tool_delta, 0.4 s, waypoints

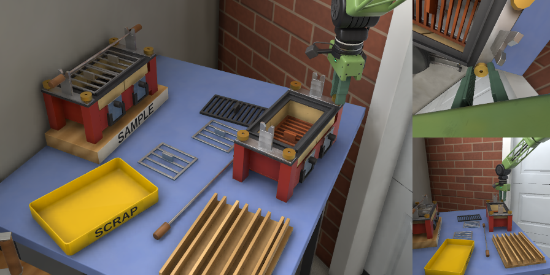R 332 671 1042, 0 100 0, -10 0 99, 26. Base. Camera 797, 1 60 80, 100 -1 0

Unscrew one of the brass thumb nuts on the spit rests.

R499501500500500425474 B500500500
